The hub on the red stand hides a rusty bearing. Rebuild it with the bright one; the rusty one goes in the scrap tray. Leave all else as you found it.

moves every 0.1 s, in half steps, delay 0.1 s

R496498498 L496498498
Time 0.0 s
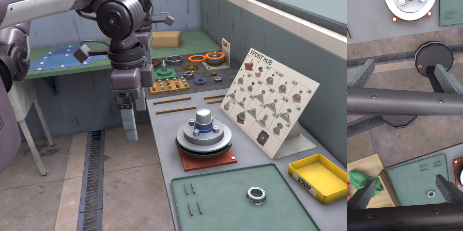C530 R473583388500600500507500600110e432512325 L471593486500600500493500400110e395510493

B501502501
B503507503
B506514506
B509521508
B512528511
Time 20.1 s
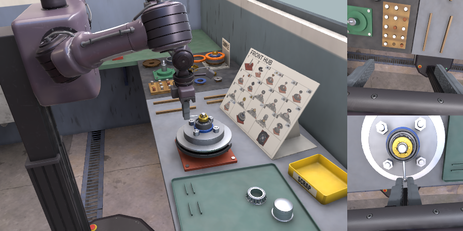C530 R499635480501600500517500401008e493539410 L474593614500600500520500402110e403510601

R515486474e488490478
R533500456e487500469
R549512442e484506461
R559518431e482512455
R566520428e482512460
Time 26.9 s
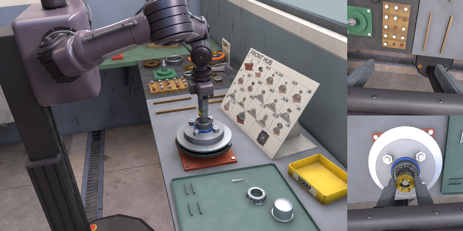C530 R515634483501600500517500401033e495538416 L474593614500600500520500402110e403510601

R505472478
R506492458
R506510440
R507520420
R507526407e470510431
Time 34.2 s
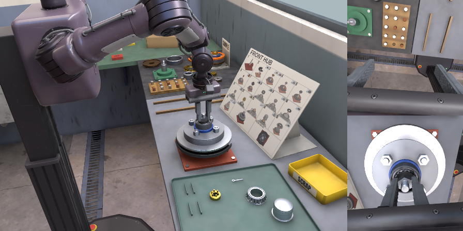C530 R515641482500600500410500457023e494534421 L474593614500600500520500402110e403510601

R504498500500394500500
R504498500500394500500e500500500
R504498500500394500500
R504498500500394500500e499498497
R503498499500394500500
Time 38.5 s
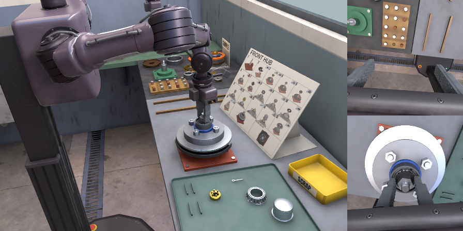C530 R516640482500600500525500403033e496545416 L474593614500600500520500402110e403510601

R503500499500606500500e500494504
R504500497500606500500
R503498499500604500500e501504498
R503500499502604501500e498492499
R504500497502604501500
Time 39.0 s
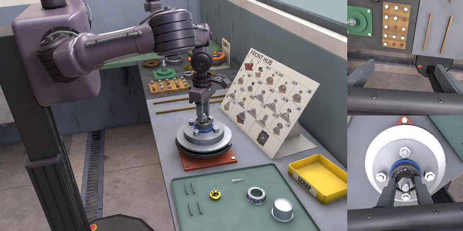C530 R516640483500600500432500427033e496545416 L474593614500600500520500402110e403510601

R503498499499606502500e501500503
R503500499499606502500e500492504
R503500499500604500500
R503500499500604500500e500498500
R504500497500606500500e499492502
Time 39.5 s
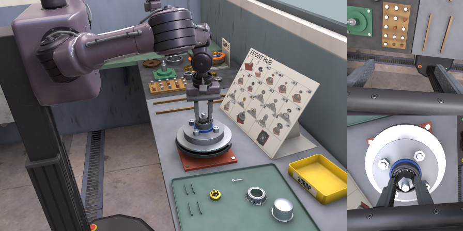C530 R516640483500600500402500518033e496545416 L474593614500600500520500402110e403510601

R503498499500606500500e499492502
R503498499500580500500e498486504
R503500499500538500500
R501500498
hold
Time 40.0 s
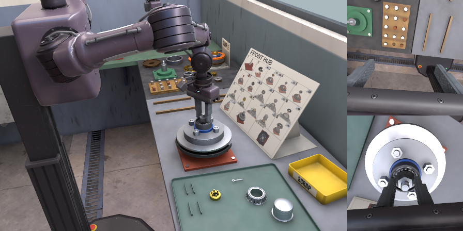C530 R516640483501600500435501576033e496544417 L474593614500600500520500402110e403510601

R504498497501500503482
hold
hold
R503500499
hold
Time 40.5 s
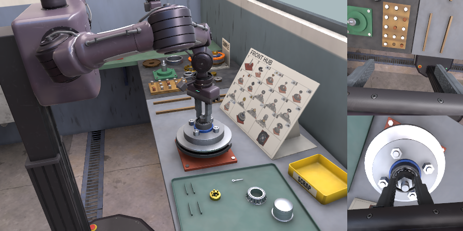C530 R516640482500600500435500576030e496544417 L474593614500600500520500402110e403510601

hold
hold
hold
R503500499500476500490
R503500499500432500500
R503500499501404498500e495474513
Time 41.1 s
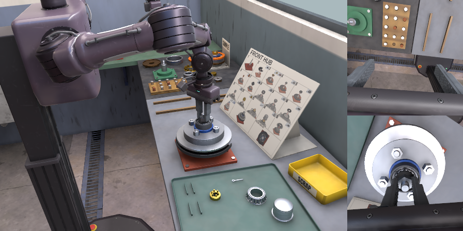C530 R516640482500600500425500566023e496543417 L474593614500600500520500402110e403510601

R503500499501396498500
R503500499500396500500
R503500499500394500500e495474511
R503500499501394498500
R503500499500394500500
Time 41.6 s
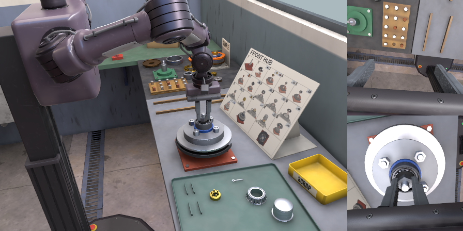C530 R515640483500600500404500472023e495536420 L474593614500600500520500402110e403510601

R503500499500396500500
R504500500500396500500e496488503
R504500500500394500500
R504500500500394500500e498496499
R504500500500396500500
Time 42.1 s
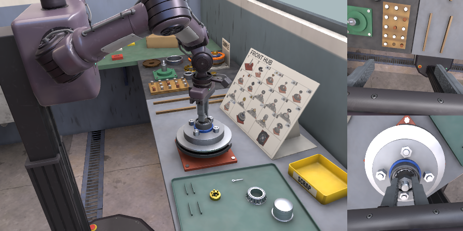C530 R515640482500600500472500404023e494534422 L474593614500600500520500402110e403510601

R504500500500396500500e501500498
R504500500502394501500
R504500500502394501500e499500497
R504500500500396500500
R504500500500396500500e500498500
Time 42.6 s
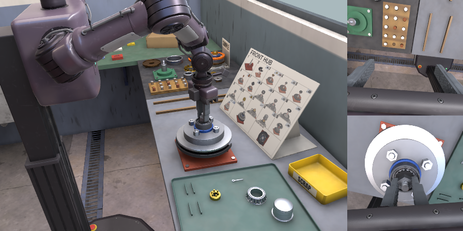C530 R515640482500600500566500425023e494533422 L474593614500600500520500402110e403510601

R504500500500394500500
R504500500500394500500e500500500
R504500500500396500500
R504500500500396500500e501502498
R504500500500394500500
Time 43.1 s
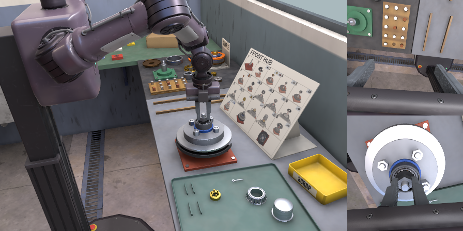C530 R515640482500600500599500516023e494534421 L474593614500600500520500402110e403510601

R504500500500394500500e500502500
R503500499500396500500
R503500499500396500500
R503500499500418500500
R503500499500462500500
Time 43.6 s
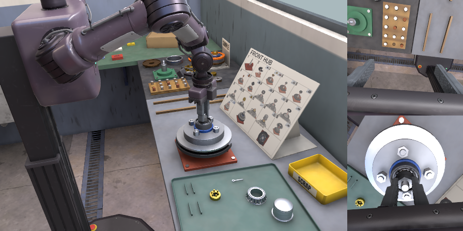C530 R516640482500600500542500591023e493531423 L474593614500600500520500402110e403510601

R503500499500490500500
hold
hold
R503500499500500500510
hold
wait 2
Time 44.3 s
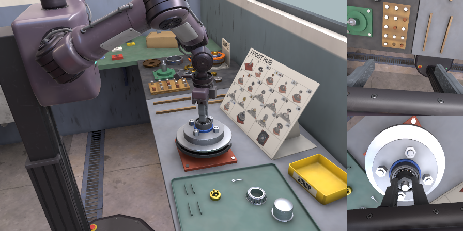C530 R516640482500600500533500595023e493531423 L474593614500600500520500402110e403510601

hold
hold
R503500499500524500500
R503500499500568500500
R503498499502596501500
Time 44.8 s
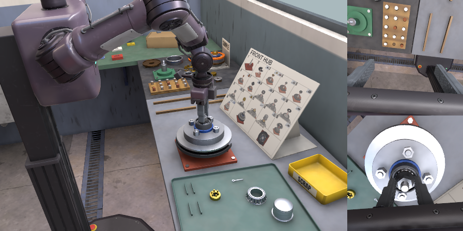C530 R515640483500600500546500589033e493532423 L474593614500600500520500402110e403510601

R504498497502604501500
R504500497500606500500
R504500497499606502500
R503500499499604502500
R503500499500604500500
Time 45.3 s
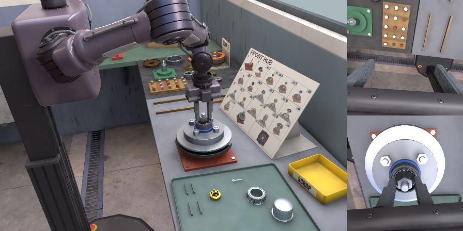C530 R515640483500600500600500500033e496540418 L474593614500600500520500402110e403510601

R504500497500606500500
R504500497500606500500e503514495
R503500499500604500500
R503498499500604500500e502506501
R503500499500606500500e500496500
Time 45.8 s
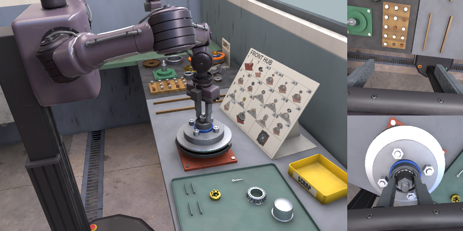C530 R516640482500600500553500415033e496545416 L474593614500600500520500402110e403510601

R503498499500606500500
R503500499500604500500e500496504
R504500497500604500500e499494502
R503498499500606500500e500500500
R501500498502606501500e499494502
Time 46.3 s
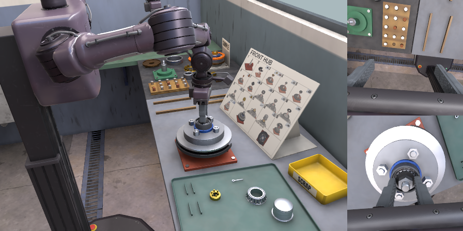C530 R516640483500600500457500410033e496545416 L474593614500600500520500402110e403510601

R504500497502604501500
R503498499500604500500e501500503
R503500499499606502500e500492509
R503498499499606502500
R503498499500604500500e499494502
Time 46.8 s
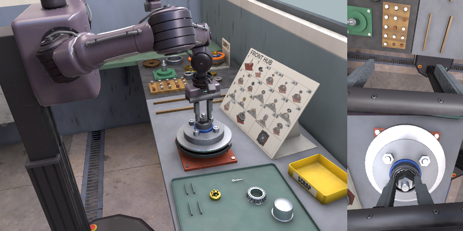C530 R515640483500600500401500488033e496545416 L474593614500600500520500402110e403510601

R504500497500604500500e499494502
R504500497500606500500e501500503
R503500499502606501500e500496504
R503498499502582501500
R501500498500538500500
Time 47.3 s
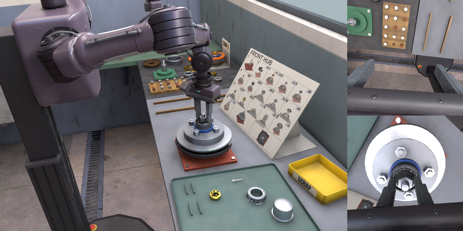C530 R516640483500600500432500573033e496545416 L474593614500600500520500402110e403510601

hold
hold
R505498498500500500482
hold
R503498499
hold
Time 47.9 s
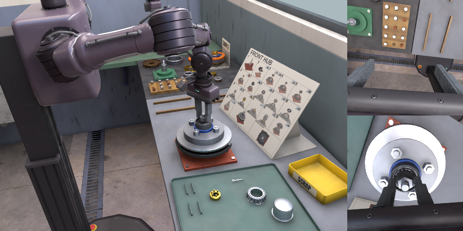C530 R516640482501600500435500576033e496545416 L474593614500600500520500402110e403510601

hold
hold
hold
hold
R503500499502476501500
R503500499502432501500e497484505
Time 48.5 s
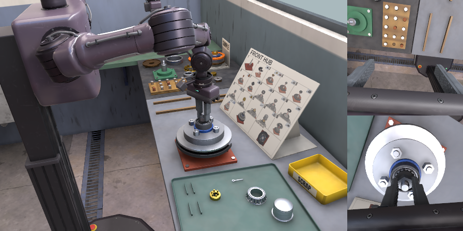C530 R516640483501600500433500574023e496545416 L474593614500600500520500402110e403510601

R503500499500404500500
R503500499500396500500e495474509
R503500499500396500500
R504500497500394500500
R504500497500394500500e495474515
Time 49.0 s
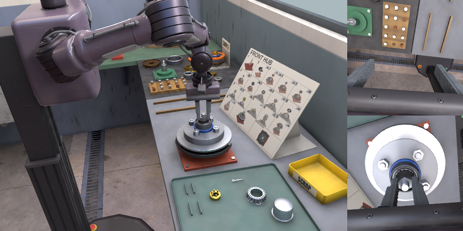C530 R515640483500600500400500492023e496540418 L474593614500600500520500402110e403510601

R504500497500396500500
R504500497500396500500
R505500498500394500500
R505500498500394500500e496486512
R505500498500396500500
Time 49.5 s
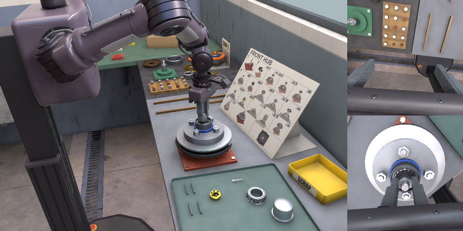C530 R515640482500600500463500407023e494534421 L474593614500600500520500402110e403510601

R504500500500396500500e499496502
R504500500501394498500
R504500500501394498500e501502498
R504500500500394500500
R504500500500396500500e500498500
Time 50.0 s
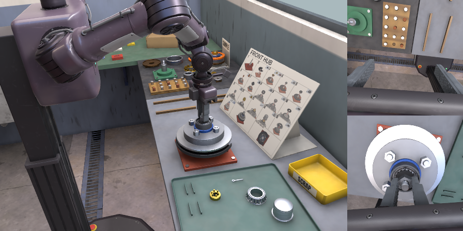C530 R515640482499600500558500419023e494533422 L474593614500600500520500402110e403510601

R504500500501396498500
R504500500501394498500e499500497
R504500500500394500500
R504500500500394500500e501502498
R504500500503394499500
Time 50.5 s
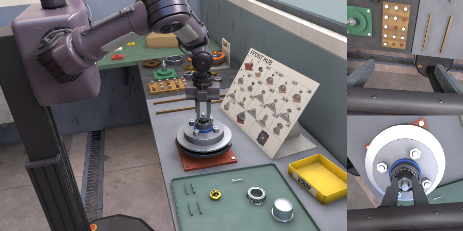C530 R515640482500600500600500496023e494533422 L474593614500600500520500402110e403510601

R504500502502396501500e499500497
R504500502500396500500
R504500502500394500500
R502500501500394500500
R502500501500418500500
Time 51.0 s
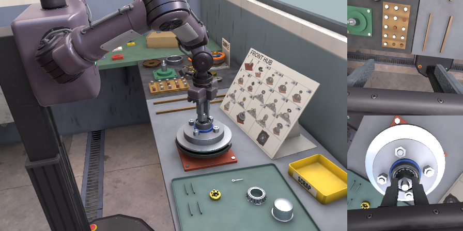C530 R516640482500600500549500587023e493531423 L474593614500600500520500402110e403510601

R503500499500460500500
hold
hold
R503500499502502501510
hold
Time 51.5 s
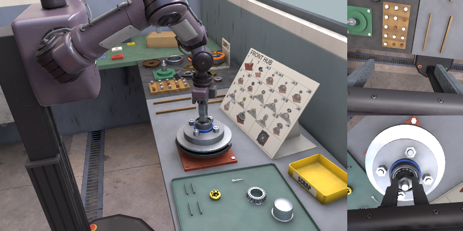C530 R516640482500600500533500595023e493529424 L474593614500600500520500402110e403510601

R502500501500500500500
hold
hold
hold
R504500497500508500500
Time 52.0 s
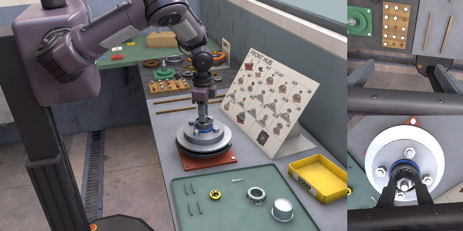C530 R516640483500600500533500594033e493530424 L474593614500600500520500402110e403510601

R504500497500544500500
R504498497500584500500
R504498497500602500500
R503500499500604500500
R504500497500606500500
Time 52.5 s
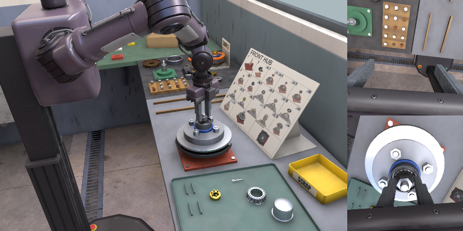C530 R516640483500600500582500557033e494533421 L474593614500600500520500402110e403510601

R504500497500606500500
R503500499500604500500
R503500499500604500500
R503498499502604501500e503514495
R503498499502606501500
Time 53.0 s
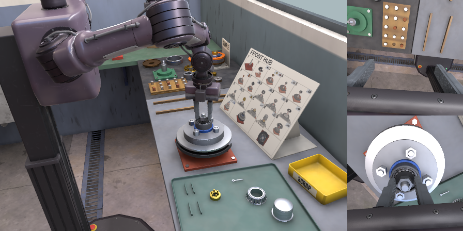C530 R516640483500600500588500452033e496541417 L474593614500600500520500402110e403510601

R501500498500606500500
R503500499500604500500
R505498498500604500500e500496504
R504500497500604500500
R501500498500604500500e501502503
